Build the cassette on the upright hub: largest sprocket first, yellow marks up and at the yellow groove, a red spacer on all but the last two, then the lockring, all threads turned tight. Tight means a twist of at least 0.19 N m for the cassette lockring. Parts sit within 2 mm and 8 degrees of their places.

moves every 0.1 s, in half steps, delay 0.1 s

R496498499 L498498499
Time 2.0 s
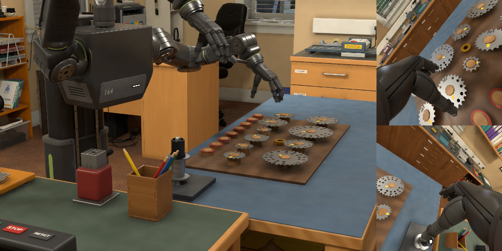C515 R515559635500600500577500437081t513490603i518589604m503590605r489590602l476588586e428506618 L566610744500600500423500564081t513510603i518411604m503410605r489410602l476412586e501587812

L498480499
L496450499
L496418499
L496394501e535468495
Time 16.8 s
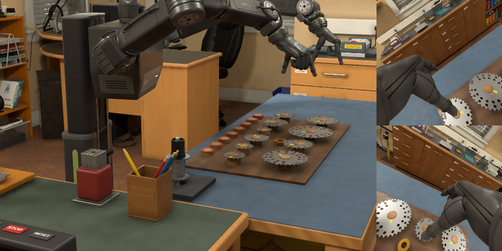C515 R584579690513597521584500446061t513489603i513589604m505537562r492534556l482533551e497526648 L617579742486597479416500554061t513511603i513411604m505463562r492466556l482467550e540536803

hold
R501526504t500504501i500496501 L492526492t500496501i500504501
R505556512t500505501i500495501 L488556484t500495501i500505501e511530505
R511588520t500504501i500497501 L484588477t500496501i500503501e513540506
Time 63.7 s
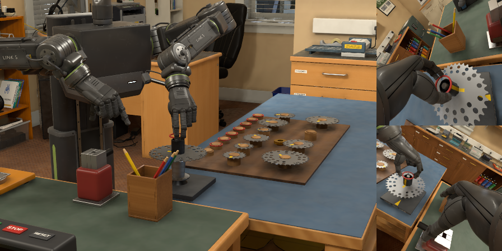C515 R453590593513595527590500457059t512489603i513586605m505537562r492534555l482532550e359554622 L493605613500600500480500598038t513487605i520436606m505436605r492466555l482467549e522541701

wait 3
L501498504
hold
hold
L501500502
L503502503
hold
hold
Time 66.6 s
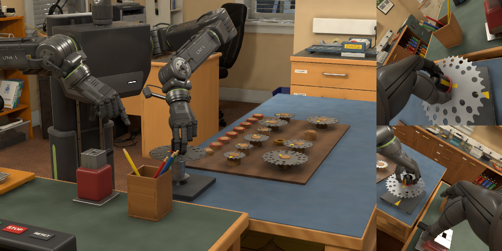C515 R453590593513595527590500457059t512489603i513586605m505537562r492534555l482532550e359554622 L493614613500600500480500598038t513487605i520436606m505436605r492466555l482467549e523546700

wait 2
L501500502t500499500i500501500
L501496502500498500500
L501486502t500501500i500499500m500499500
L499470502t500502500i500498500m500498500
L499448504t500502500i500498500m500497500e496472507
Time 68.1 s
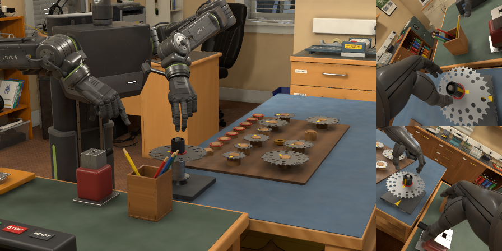C515 R453590593513595527590500457059t512489603i513586605m505537562r492534555l482532550e359554622 L493598613500600500479500598053t513493605i520428606m505428605r492466555l482467550e522538703

hold
Lm500501500
Lt500504500i498495500m499510497
Lt500510500i496489500m499525484
Lt500515499i495486499m500530469
Lt500513498i495488498m501523466
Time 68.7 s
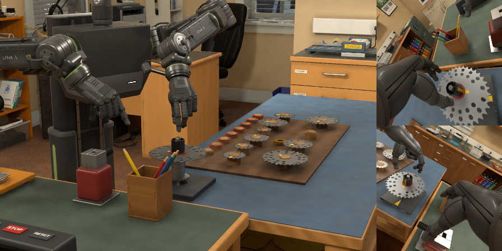C515 R453590593513595527590500457059t512489603i513586605m505537562r492534555l482532550e359554622 L493598613500600500479500598055t513502605i517417606m504453590r492466555l482467550e523538703

Lt500508498i496494498m501511476
hold
Lm500502494
Lm500500496
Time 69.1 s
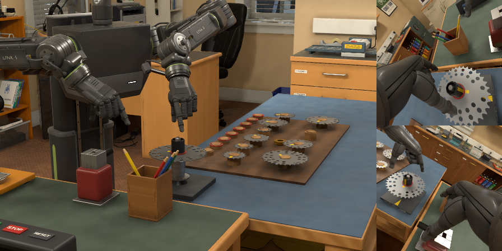C515 R453590593513595527590500457059t512489603i513586605m505537562r492534555l482532550e359554622 L493598613500600500479500598060t513510603i513411604m505463566r492466555l482467550e523538703

hold
B499503498
Lm500500499 B494513492
B488527484
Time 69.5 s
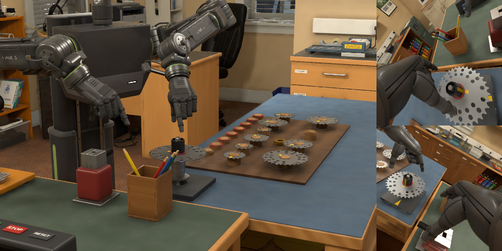C515 R453590593513595527590500457059t512489603i513586605m505537562r492534555l482532550e359554622 L493598613500600501480500598061t513510603i513411604m505463563r492466555l482467550e523538703

B484537479
B484538478
B487530482
B494515490
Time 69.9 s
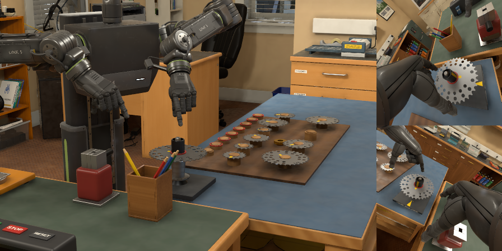C515 R452588610515596525587500451059t512489603i513586605m505537562r492534555l482532550e359554644 L494597628500600499486501599061t513510603i513411604m505463562r492466555l482467550e528538713

hold
hold
L495500496
hold
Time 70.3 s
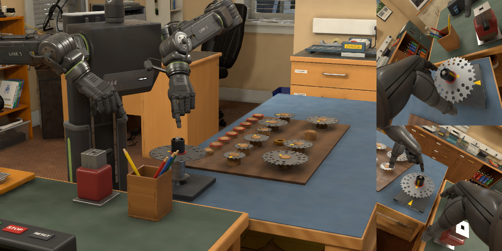C515 R451590607515595527587500450059t512489603i513586605m505537562r492534555l482532550e359554644 L492599625501600501487499599061t513510603i513411604m505463562r492466555l482467550e528538713

hold
hold
L500500500
hold
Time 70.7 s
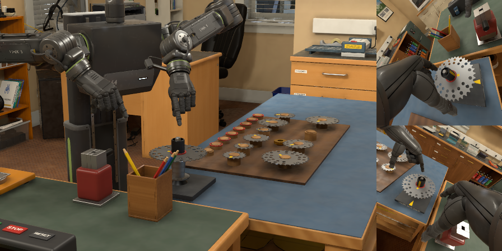C515 R451589609515595526587500450059t512489603i513586605m505537562r492534555l482532550e359554645 L493598626500600500486500599061t513510603i513411604m505463562r492466555l482467550e528538713

hold
hold
hold
hold
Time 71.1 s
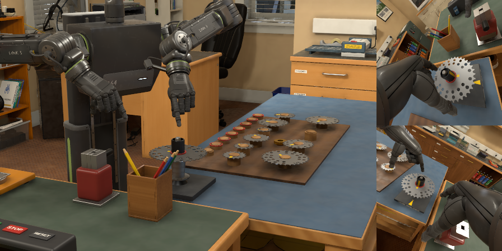C515 R451590608515595526587500450059t512489603i513586605m505537562r492534555l482532550e359554645 L493598626500600500487500599061t513510603i513411604m505463562r492466555l482467550e528538713

hold
hold
hold
hold
hold
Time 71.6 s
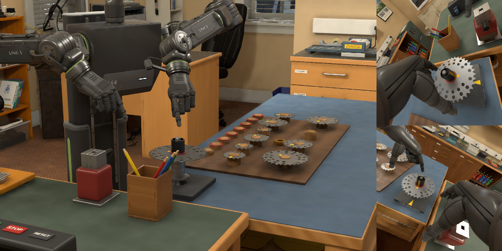C515 R451590608515595526587500450059t512489603i513586605m505537562r492534555l482532550e359554645 L493598626500600500487500599061t513510603i513411604m505463562r492466555l482467550e528538713

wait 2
R532498513500506500500t500503501i499497501 L528498512499498502500t500492501i500507501
R564498524500510500500t500505501i499495500 L556498522499494504500t500491502i500508502
R602500536498516501500i500496500 L587500532498490508500t500486503i500512503m500500498r500500498l500500499
R625502544498520501500t500505501 L608504538497488510500t500498500i500502500m500501500r499500500l500501500e564510555
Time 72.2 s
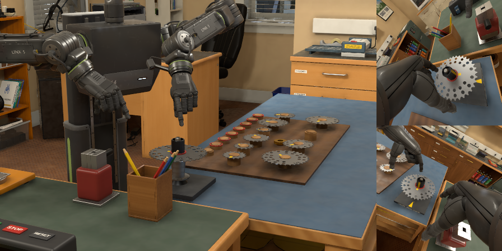C515 R455590609516595526586500448056t512492604i512583606m505537562r492534555l482532550e361553643 L495598627500600500485500599052t513505604i513417605m505463562r492466555l482467550e531538715

R636510548498522499500t500505501i500498501l500500499e601448465 L619510541497488510500m500500501r500500501e566514562
R638518550498522499500t500503500i500501500 L621514543499488510500t500504499m500500501r500500501l500500501e565518565
R636528548498522499500i500501500 L621522543499488510500e563526565
R636538549498522499500i500501500 L621530543497486510500e559532564
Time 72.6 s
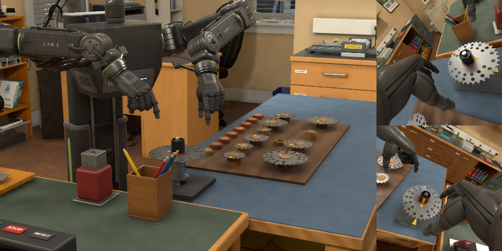C515 R478592616517596523579501438048t513498605i513581606m505537562r492534555l482532550e381543637 L515600633494600498478500598049t513503604i513419605m505463562r492466556l482467550e544541727

R636548548499522498500 L621536543497486510500e553536562
R634554547499522498500i500499500 L621542543497486510500e548538561
R634556547499522498500l500500501 L621542543497488510500e542542557
R632558546498522499500 L619544543497488510500e538544552
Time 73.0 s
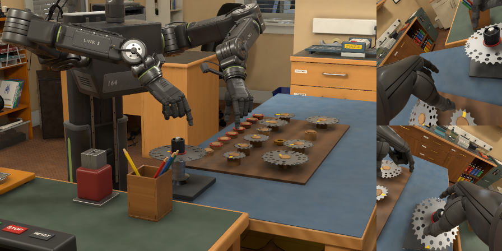C515 R499599623519596521571501429049t513498604i513581606m505537562r492534555l482532550e403540634 L535605639488599496471500596049t513503604i513419605m505463562r492466556l482467550e552547737

R632558546498522499500 L619544543495488509500e534546551
R632558546496522499500 L617546542495486509500e529548545
R632558546496522499500 L617546542495486509500e524548540
R632556546496522499500 L618544540495486509500e520548534
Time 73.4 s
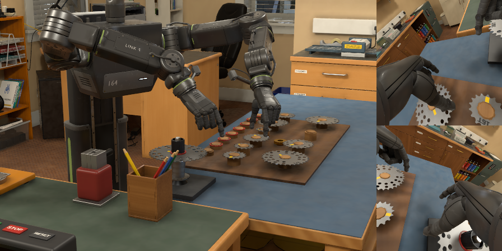C515 R520609630521596518562501421049t513498604i513581605m505537562r492534555l482532550e427543638 L553613645483598493465500594049t513503604i513419605m505463562r492466556l482467550e557554745

R631556546499522498500e640578551 L616544540495488509500e517546529
R629556545499522498500e633588561 L610542538496488507500e514552525
R615556542499522498500 L598540535496490507500e507548519
R600552536498518499500e609586573 L583540531496490505500
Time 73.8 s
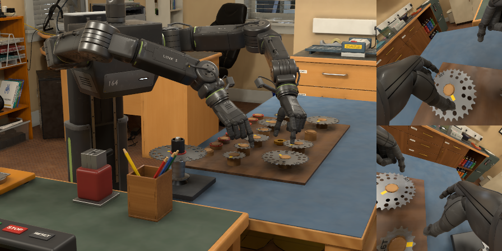C515 R541618636522596515553501415049t513498604i513581605m505537562r492534555l482532550e448554646 L572620651478597490459500591049t513503604i513419605m505463562r492466556l482467550e560561750

R576548527498514499500e578582563 L562538525
R551546520499510498500e555574548 L539536515498494501500e501524498
R526534509e531552531 L521526508
Re516532517 L507514504500498500500e498516491
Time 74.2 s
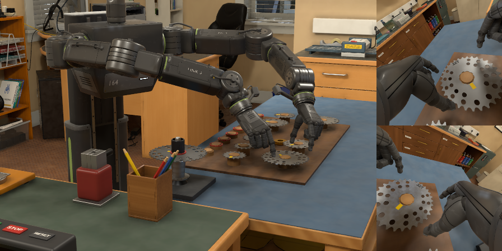C515 R553625640523597513547501412049t513498604i513581605m505537562r492534555l482532550e458563653 L581626654476596488456500590049t513503604i513419605m505463562r492466556l482467550e560565750

Le499516498
hold
hold
hold
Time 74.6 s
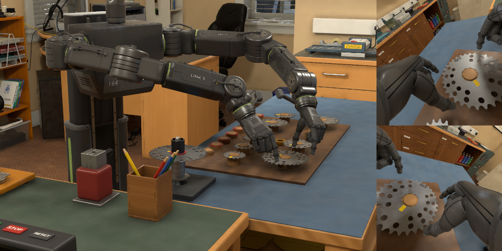C515 R555628641524596512546500411049t513498604i513581605m505537562r492534555l482532550e459567655 L583628655476596488455500589049t513503604i513419605m505463562r492466556l482467550e560567750

R496498501
hold
L494498498
L492496498
hold
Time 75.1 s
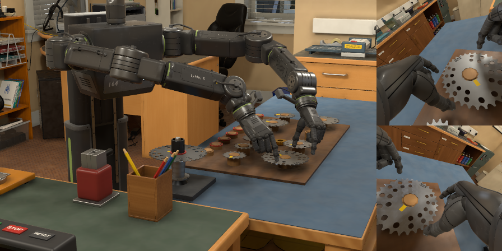C515 R555628641524596512545500411049t513498604i513581605m505537562r492534555l482532550e459567655 L583628655476596488455500589049t513503604i513419605m505463562r492466556l482467550e560567750

hold
L494498500
hold
L496498501
hold
R496500501 L498500501
R496510501 L498510501
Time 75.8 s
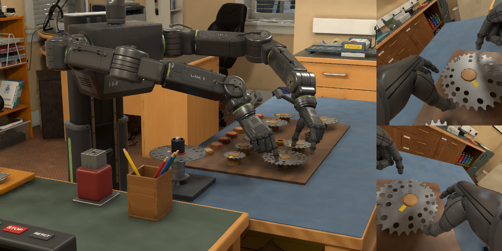C515 R555628641524596512545500411049t513498604i513581605m505537562r492534555l482532550e459567655 L582627654476596488455500589049t513503604i513419605m505463562r492466556l482467550e560567750

R496524501e503530505 L498522501
R496530501e505540505 L498530501
R496530501e503542505 L498530501
R494520500
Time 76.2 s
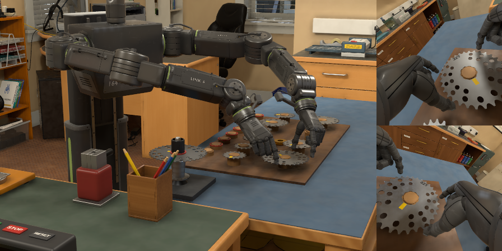C515 R555631641524596512546500411049t513498604i513581605m505537562r492534555l482532550e459571655 L582631654476596488455500589049t513503604i513419605m505463562r492466556l482467550e560569749

R494510498500502500500 L495510503
R496502501
hold
R498498501500500500500 L498498501
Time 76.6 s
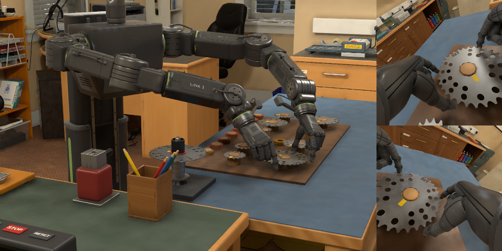C515 R555633641524596512545500411049t513498604i513581605m505537562r492534555l482532550e459573655 L582633655476596488455500589049t513503604i513419605m505463562r492466556l482467550e560570749

hold
hold
R499498502 L492498498
R503498505 L488498497
R506498508e508516515 L485496496
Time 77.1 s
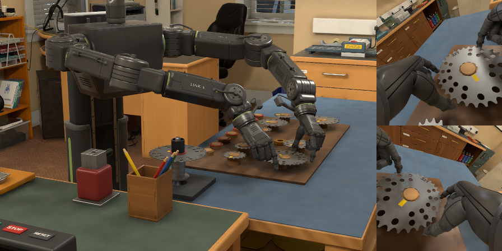C515 R555633641524596512545500411049t513498604i513581605m505537562r492534555l482532550e459573655 L582633655476596488455500589049t513503604i513419605m505463562r492466556l482467550e560570749

R506496508e506518514 L485494496
R503484505e504516507 L488482497
R496470501500498500500e493512496 L486468496500498500500
R476454489500492500500e469508471 L467454491500494500500
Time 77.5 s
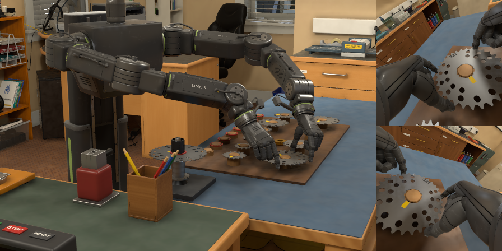C515 R556633641523596512545500411050t511497604i512582605m505537562r492534555l482532550e460575657 L581633654476596488455500589050t511504604i512418605m505463562r492466556l482467550e560569749

R453446475500486500500t503500500e442500447 L441444482500486500500t503498501i501501501
R425440457501480498500i502499500e417488424 L410438471501480498500
R407436446501474498500t504501501 L388436463500474500500t504497501
R397432439501470498500 L376434460500472500500t505497501
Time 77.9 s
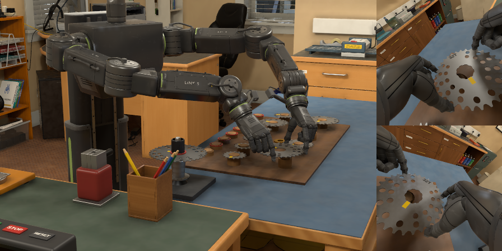C515 R551626638522597513550500413051t511496604i511582605m505537562r492534555l482532550e452575649 L574625652477596486450500586051t510504604i512417605m505463562r492466556l482467550e560561749

R393432438500468500500t504502501i502498501 L370434458500470500500t503496501i501505501l500500499
R391432437500468500500t504502501 L368434460500470500500t502493501i501508501m500500497r500500498l500500498
R390432439500468500500i502497501e387470451 L367434457500468500500e462448436
R392432439502468501500t505503501e390470462 L367432457500468500500r500500497l501500498e454450427
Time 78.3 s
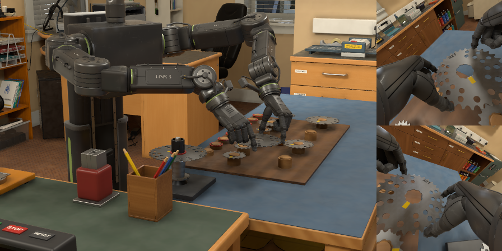C515 R534616628521596516563500422051t511496604i512583605m505537562r492534555l482532550e434571637 L556616645479596484437500577050t510503604i511419605m505463562r492466555l482467550e556551744

R393432438502468501500t504503501i502496501e396472470 L367432455498470499500t504496501i502504501m500500497l501500498e444448423
R394436440502468501500t502507501i501493501m500500499r500500499l501501498e402480478 L365436455498470499500t505497501i502502501r500500498e435452418
R394438440500466500500t501507501m500500497r500500497e409484485 L365440455498470499500t505499501i502501501r500499498e426458414
R394446440500466500500e413490491 L363448454500468500500r500499499e415464408
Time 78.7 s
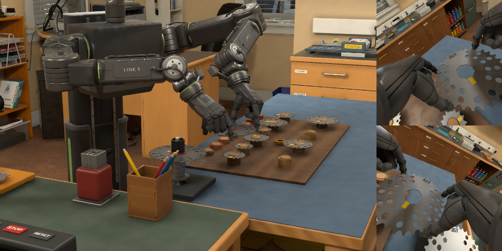C515 R515604616517596520576500435050t511497605i512581605m505537562r492534555l482533550e413566631 L533604637483596480423500564049t509502604i512419605m505463557r492466552l483467547e546541730

R392456439500466500500t502505501m500500497l500500498e421496495 L361456454500468500500t504496501i501505501m500500501e405474406
R392470441500466500500t503502501i501497501m500500497r500500498l500500498e428502499 L359470453500468500500t504494501m501500500l500499499e396486403
R397486445500468500500t504501501m500500498r500501498 L363486454500470500500t505493501m500500499r500499499e386488409
R413510454500472500500i502498501m501500500r500501499 L386512463500474500500t505494501e401508421
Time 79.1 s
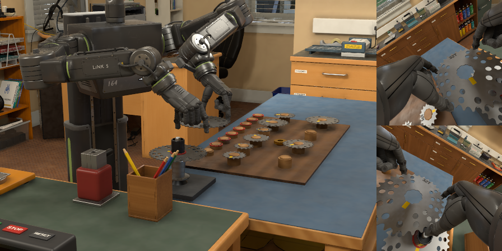C515 R498598606513597523587500450049t510497605i511581605m505537558r492534552l482533547e400566630 L512598630487597477413500549048t509503604i511420606m506463558r492466551l482466546e531537715

R436534468500480500500t504504501i502495501m500500501 L414536472498480499500r500500499l500500499e429538435
R461548483502486501500t504506501i502494501 L448550484e466560456
R483550495i502493501m500500499r500500499l500500499 L473550493e489566470
R495536503 L488536499
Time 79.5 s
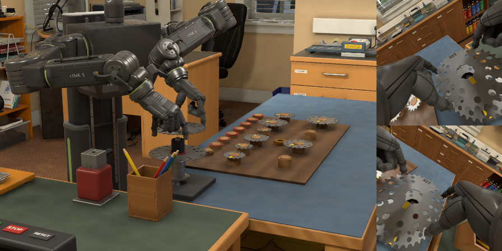C515 R488602600511596524591500459049t510497605i511581605m505537558r492535551l482533547e395568631 L500602626490597476409500541048t509502604i511420606m505463556r492465550l482466545e523541708

Rm500500498l500501499
Ri502496501
Rt504503501 L498500501
Rt504502501i502497501m500500501
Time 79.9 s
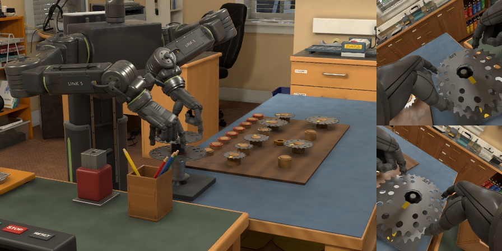C515 R488607600510596525592500461048t510498605i511580605m505537556r492535550l482534546e395570631 L498607625490596476408500540048t509502604i511420606m505463556r492465550l482466545e523547707

Ri502497501r500500501l500499501
Rt503505501i502495501
R504500509501502498500t503506501i502494501r499500500l501500500 L504498501502502501500
R506502510503504497500m500500499 L508498502502502499500e504514499
R506506510r500501499 L508500502502502499500e504514499
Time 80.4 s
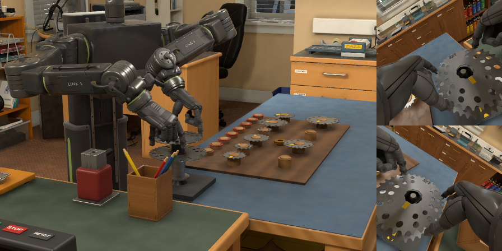C515 R488607600511596525592500460048t510498605i511580605m505537557r491534551l482534546e394571631 L499607625490597476408500540048t509502604i511420606m505463556r492465550l482466545e524547707

R504508509 L506504502502502499500e503518497
R504510509 L502508501e499514496
R502510507 L500510500
R502512507500500500500 L498512501
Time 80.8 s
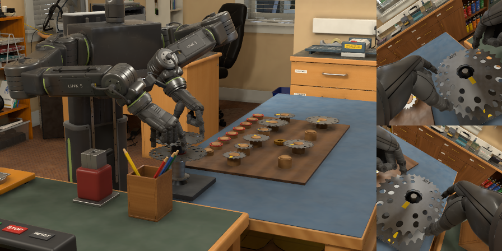C515 R488608600512596526591500459048t510498605i511580605m505537556r492535550l482534546e394571631 L500608625490597478409500541048t509502604i511420606m505463556r492465550l482466545e525549707

R502514507 L499514502e501522496
R502518507t504503501i502496501 L500518500
R502522507 L500520500
R502520507t504502501 L500520500
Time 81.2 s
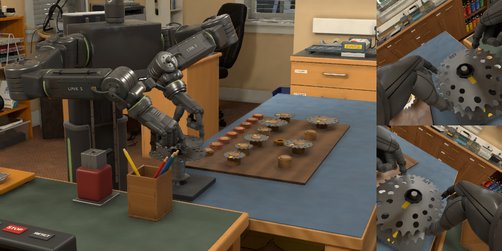C515 R488611600512596526591500459048t510498605i511580605m505537556r492535550l482534546e394572631 L499610625490597478409500541048t509502604i511420606m505463556r492465550l482466545e525551706

R502518507t504503501 L499516502
R502510507t503504501i501495501 L499510502
hold
Rl500500499 Lt505497501i501502500
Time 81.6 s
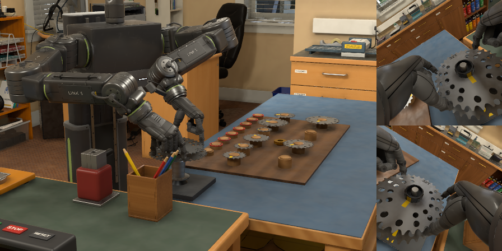C515 R488614600512596526591500459048t510498605i511579605m505537556r492535550l482534546e394574631 L500613625490597478409500541047t509501604i511421606m505463556r492465550l482466545e525553706

Ri502496501
hold
Lt504498501i501501501m500500501l500500501
Ri501497501 Lt503499501i501500501r500500501
R501498504t501501500i500499500 L501498504t501499500i500501500m500500501r500500501l500500501
R499498502t500499500i500501500 L502498507t500499500i500501500m500500499r500500499l500500499e496490499
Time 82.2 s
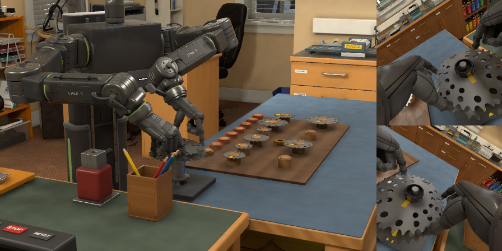C515 R488614600512596526591500459047t510498605i511579606m505537556r492535550l482534545e394574631 L500614625490597478409500541049t509503605i511420606m505463557r492465550l482466546e525553706

R499498498t500498500i500501500 L503498511t500501500i500499500m500500499r500500499l500500499e498484501
R495496495t500498500i500502500 L503496513t500502500i500498500e497476503
R492490490t500498500i500502500 L505490518t500503500i500497500e502476507
R492480485t501496499i501506499m500500502r500500501l500500501 L509480521t502506499i501493498m500500502r500500502l500500501e505468512
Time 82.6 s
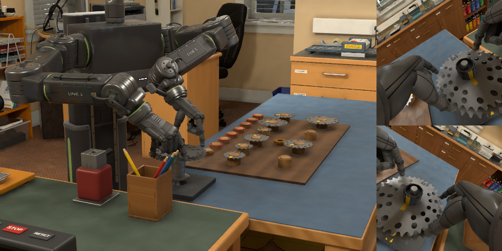C515 R488614599512596526591500459051t510496605i511582606m505537556r492535550l482534545e395574631 L500613627490597477409500541051t509504605i511419606m505463556r492465550l482466545e525550707

R494456486t502495499i501506499m500500504r500500502l500500502 L509460519t503506499m500500504r500500503l500500502e498448514
R496434493t502495499i501505499m500500505r500500503l500500503 L506436514i501495499m500500505l500500503e489428518
R497420497i501502499r500500502 L505422512i501496499r499500503e485428517
R496420499m500500502r500500502 L502420509t501501500m500500502r500501503l501501503e485434519
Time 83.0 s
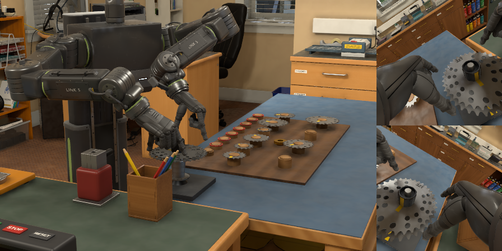C515 R487609597512596526591500459058t512492604i512587604m505536560r492535552l482534547e395572631 L501609629490597478409500541058t511510603i512414605m505464560r492466552l482466547e525543709

R498440499t501499500i501501500m500500501l500500501 L502442509r500500502l500500501e490456514
L501466504r500500501l500500501
Rm500500501r500499501l500500501 Ll500500501
hold
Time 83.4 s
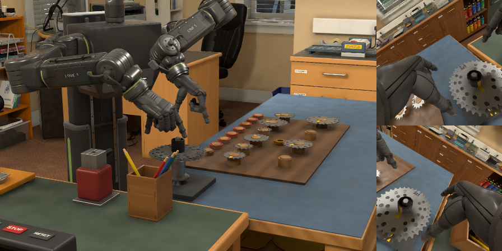C515 R486599597512596526591500459061t512490603i513589604m505536562r492535554l482534548e395568631 L501599630490597478409500541061t512511603i513411604m505464562r492466555l482467549e523535711

hold
Rr500499501l500499501
hold
L501498504
L503498505
L504498507
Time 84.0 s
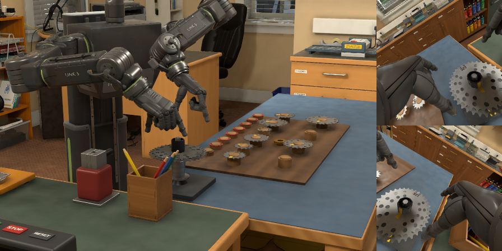C515 R486598596512596526591500459060t513490603i513589604m505536562r492534555l482533550e396567631 L501598629490597478409500541061t512511603i513411604m505464562r492466555l482467550e523534711

L504500507
hold
hold
R499498504
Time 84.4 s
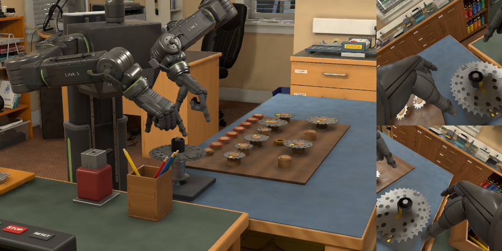C515 R486598596512596526591500459060t513490603i513589604m505536562r492534555l482533550e396567631 L502598630490597478409500541061t512511603i513411604m505464562r492466555l482467550e524534712

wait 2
Lm500500501
Li502500500m500500509
Li505500500m499492526
Li506499500m499468539
Li505498500m500455534
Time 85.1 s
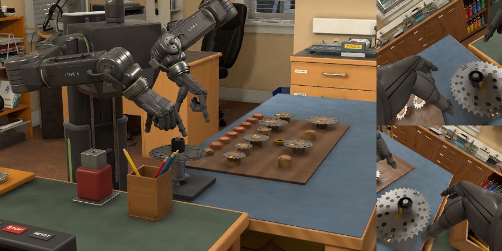C515 R486598597512596526591500459060t513490603i513589604m505536562r492534555l482533550e395567631 L502598630490597478409500541060t512511603i516414605m504461580r492466555l482467550e524534712

Li503497499m501456518
Lm501473503
Lm501487499
hold
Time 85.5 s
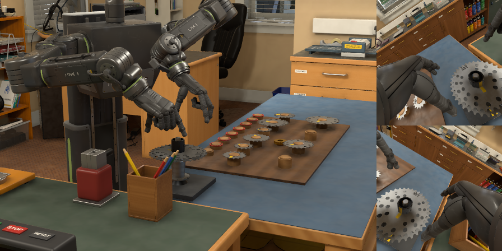C515 R486598597512596526591500459060t513490603i513589604m505536562r492534555l482533550e395567631 L502598630490597478409500541081t512511603i520411604m505415606r492466555l482467550e524534712

R497496503 L504500509500506500500t500495501i500508501m500505500
R493494504 L510508525502520499500t500490501i500514501m500512500
R487490503500502500500 L514514541502532499500t500487501i500514501m500512500
R484488504 L517520552505542497500t500487500i500505500m500512500
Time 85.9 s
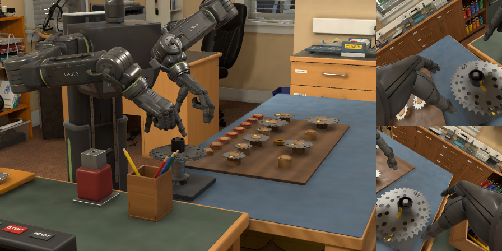C515 R486598596512596526591500459060t513490603i513589604m505536562r492534555l482533550e394567631 L503599632489597479411500546071t513504604i520422605m505419605r492466555l482467550e527534714

R480486505 L518522555505544497500t500495500i500505500m500505500
R476484504500502500500 L518522557505546497500t500495500m500505500e555500550
R474484503 L518522557505546497500t500494500m500502500l500500499e552500552
R472482503500502500500 L518522557505546495500t500498500l501500500e550502553
